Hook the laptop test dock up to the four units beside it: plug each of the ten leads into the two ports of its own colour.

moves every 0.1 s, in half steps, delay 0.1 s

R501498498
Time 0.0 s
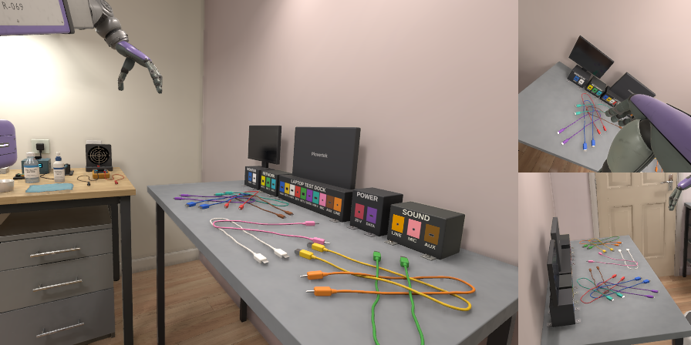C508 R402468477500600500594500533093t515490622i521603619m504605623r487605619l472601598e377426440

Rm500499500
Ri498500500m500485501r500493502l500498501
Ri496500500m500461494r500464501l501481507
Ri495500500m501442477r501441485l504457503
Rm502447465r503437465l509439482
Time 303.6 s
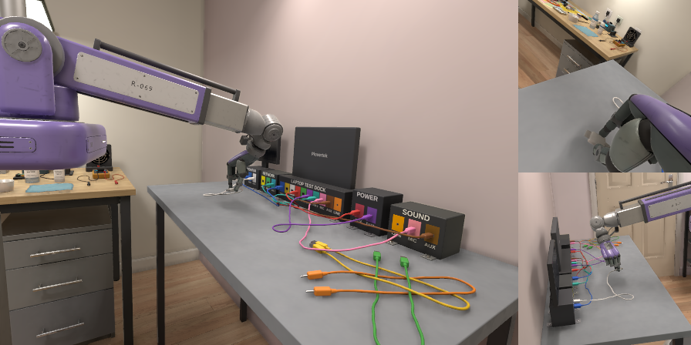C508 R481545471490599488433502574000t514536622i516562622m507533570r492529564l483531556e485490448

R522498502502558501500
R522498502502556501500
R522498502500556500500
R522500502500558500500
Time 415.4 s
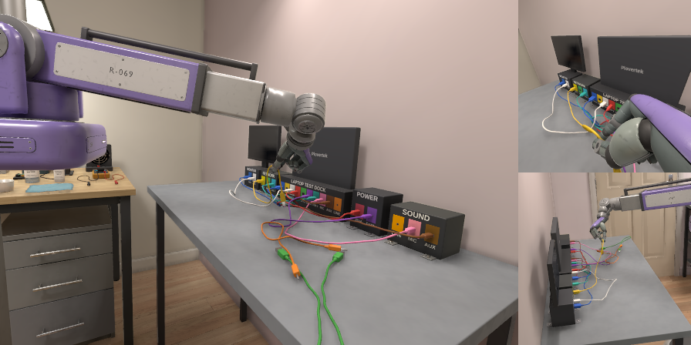C508 R512524439449577537558500581000t518542622i517552620m507533571r492529564l483531556e499484394

R453526546491474485500
R452532543492474483500
R454540535493474484500
R457546527493476484500
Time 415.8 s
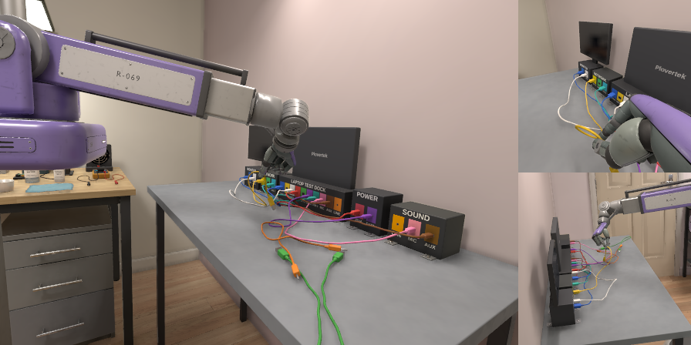C508 R502531448452585523542500591000t518542622i517552620m507533571r492529564l483531556e494485406

R458550521495478485500
R459552517497480486500
R460554515496482488500
R461554513496484491500
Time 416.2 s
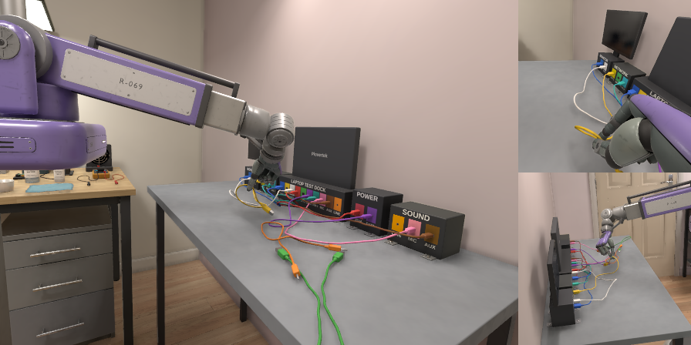C508 R494542452458590513528499596000t518542622i517552620m507533571r492529564l483531556e487491413

R465550511498488492500
R469544509500490493500
R472536506499492494500
R478530505499492497500
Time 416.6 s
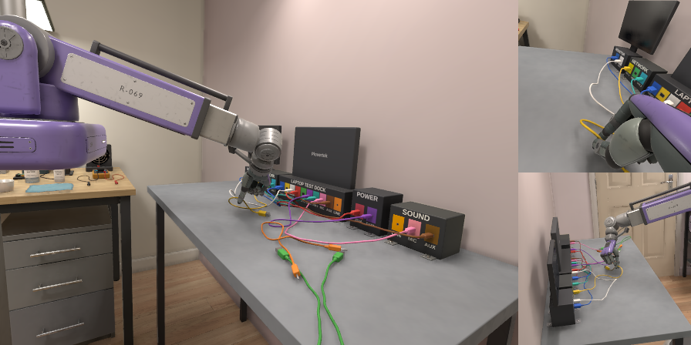C508 R487552454462592508519499598000t518542622i517552620m507533571r492529564l483531556e482499417

R483522504499494497500
R489514503
R494508501
hold
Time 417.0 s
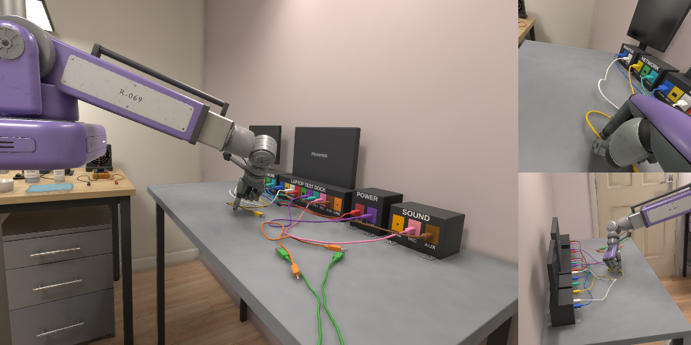C508 R484556455463593506516500599000t518542622i517552620m507533571r492529564l483531556e479502418

hold
hold
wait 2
R499496497
hold
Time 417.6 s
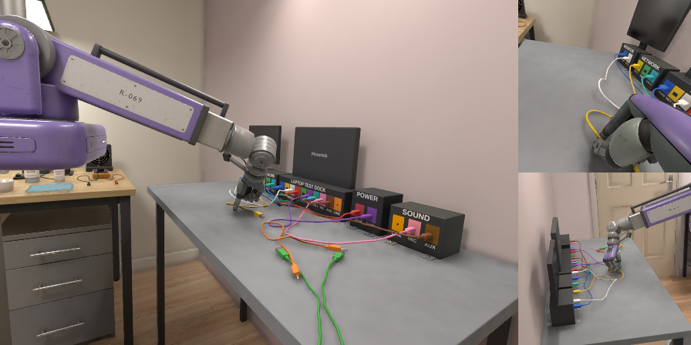C508 R484557455463593506516500599000t518542622i517552620m507533571r492529564l483531556e479503419

hold
hold
R497500493
R494500487
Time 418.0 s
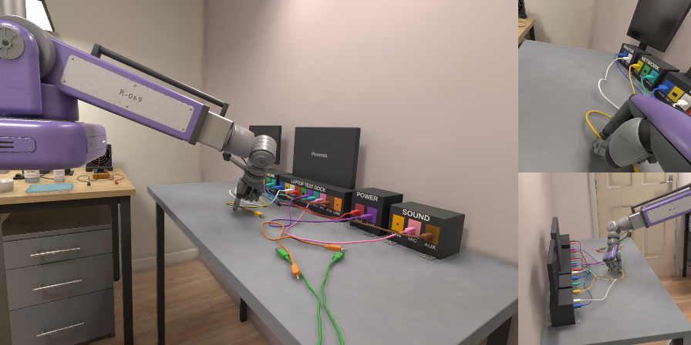C508 R484556455463593506516500599000t518542622i517552620m507533571r492529564l483531556e479502418

R492500479
R490500475
R490500475
R490498478
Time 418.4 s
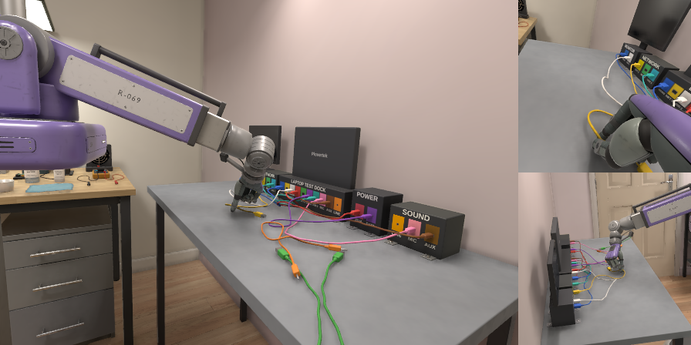C508 R483557451463593507516500599000t518542622i517552620m507533571r492529564l483531556e477503415

R493498481500498500500
R494500487
R495500492t498509496i501491497m500500503r500500502l500500502
Rt498498499i500502501m500501506r499501506l500500508
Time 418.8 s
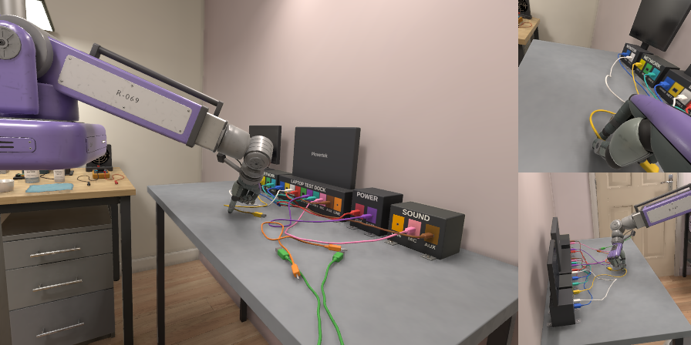C508 R481557448463593506516499599000t518542622i517552620m507533571r492529564l483531556e476503413

Rt497491500i498510502m500501509r500500509l500501509
Rt497490500i498512503m499503513r499502511l499501511
Rm499503511
Rt499496500i499504501
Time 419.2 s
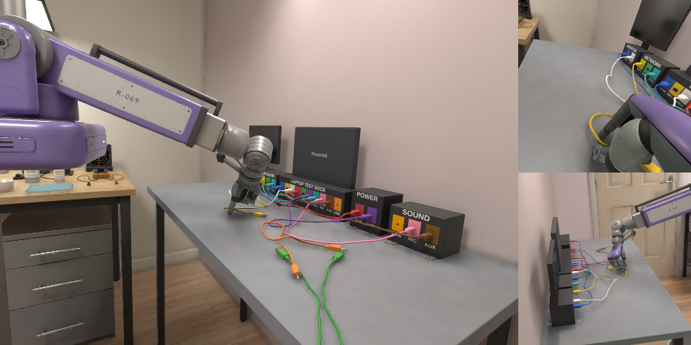C508 R481557448463593506516500599000t515534622i516562622m506535582r492530575l482532566e476503412

Rl500501503
Ri500499500
R501496498
R501492498i500501500
R500484500i500501500
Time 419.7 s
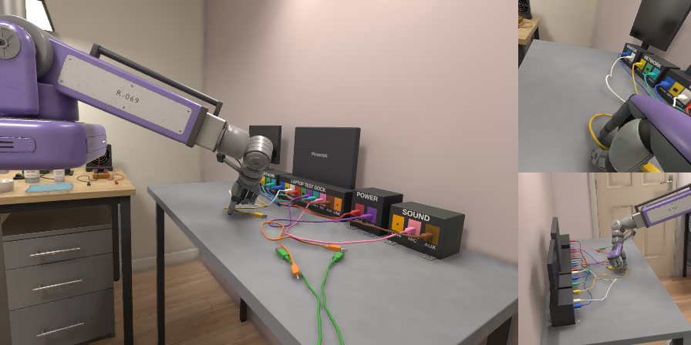C508 R481556448463593506516500599003t515532622i516563622m506536587r491531578l482533570e476502412

R500476500t501499500i500502500
R509466501
R518462502t500499500
R521464504t500499500
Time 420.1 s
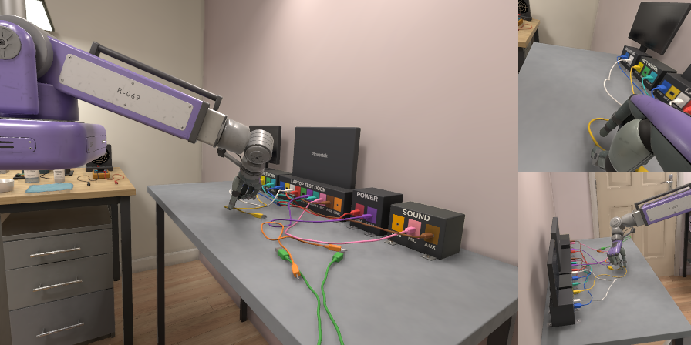C508 R482552448464593506516500599005t515531622i516565622m506536587r491531578l482533570e476499412

R521472504
R515482502
hold
hold
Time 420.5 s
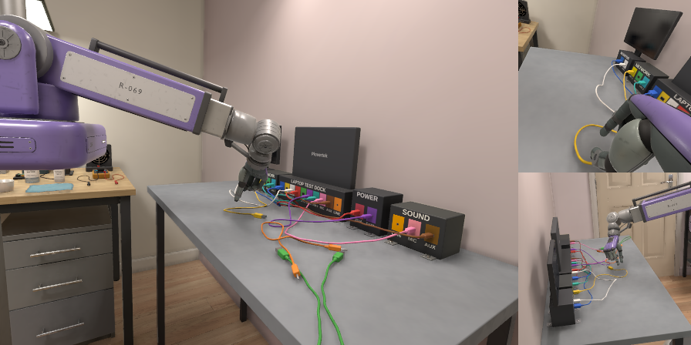C508 R486546449463593506516500599006t515530622i516565622m506536587r491531578l482533570e480494413

R498500499
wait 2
R509496501500510500500t500501500i500503501
R522494502500518500500t500506498i500498500m500499498r500500498l501499500
R543490503498530499500t500499500i500502500m501500500r501500500l500500501
